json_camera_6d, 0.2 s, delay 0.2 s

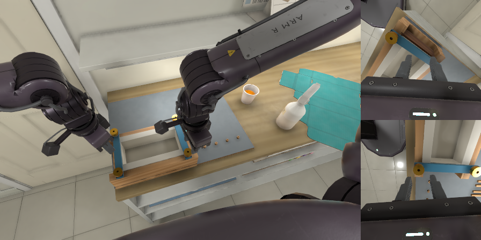R 34 75 549, -1 56 83, -42 -75 51, 38. L -230 78 542, 4 53 85, -77 -52 36, 38. Base. Head -16 54. Camera 653, 0 -59 -81
{"right": {"position": [0.034, 0.075, 0.549], "rotation": [-0.906, 0.345, -0.247, -0.424, -0.751, 0.507], "gripper": 0.038}, "left": {"position": [-0.230, 0.078, 0.542], "rotation": [-0.633, 0.670, -0.387, -0.773, -0.521, 0.363], "gripper": 0.038}, "base": [0.000, 0.000, 0.000], "head": [-0.280, 0.939]}

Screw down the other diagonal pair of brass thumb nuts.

{"right": {"position": [0.029, 0.081, 0.551], "rotation": [-0.493, 0.709, -0.504, -0.870, -0.408, 0.278], "gripper": 0.038}, "left": {"position": [-0.232, 0.050, 0.571], "rotation": [-0.077, 0.829, -0.554, -0.997, -0.053, 0.059], "gripper": 0.038}, "base": [0.000, 0.000, 0.000], "head": [-0.280, 0.939]}
